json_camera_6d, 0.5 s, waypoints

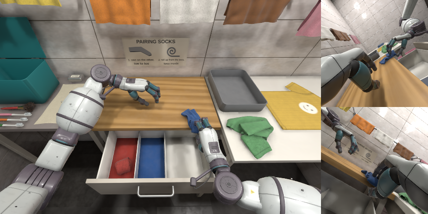R 172 110 657, -6 -16 99, -4 -99 -16, 42, tips 22 28 153, 30 90 154, 6 90 155. L -47 -29 713, 50 58 65, -87 34 37, 36, tips 21 -30 153, 30 -86 154, 6 -86 154. Base. Head 0 48. Camera 1409, 0 -67 -74
{"right": {"position": [0.172, 0.110, 0.657], "rotation": [-0.998, 0.047, -0.049, -0.038, -0.986, -0.160], "gripper": 0.042, "thumb": [0.022, 0.028, 0.153], "index": [0.030, 0.090, 0.154], "middle": [0.006, 0.090, 0.155]}, "left": {"position": [-0.047, -0.029, 0.713], "rotation": [0.004, 0.744, -0.668, -0.865, 0.337, 0.371], "gripper": 0.036, "thumb": [0.021, -0.030, 0.153], "index": [0.030, -0.086, 0.154], "middle": [0.006, -0.086, 0.154]}, "base": [0.000, 0.000, 0.000], "head": [0.000, 0.837]}

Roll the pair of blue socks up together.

{"right": {"position": [0.172, 0.104, 0.654], "rotation": [-0.998, 0.046, -0.050, -0.038, -0.987, -0.158], "gripper": 0.031, "thumb": [0.022, 0.035, 0.152], "index": [0.030, 0.084, 0.154], "middle": [0.006, 0.083, 0.154]}, "left": {"position": [-0.047, -0.029, 0.713], "rotation": [0.004, 0.744, -0.668, -0.865, 0.338, 0.371], "gripper": 0.036, "thumb": [0.021, -0.029, 0.153], "index": [0.030, -0.086, 0.154], "middle": [0.006, -0.086, 0.154]}, "base": [0.000, 0.000, 0.000], "head": [0.000, 0.835]}
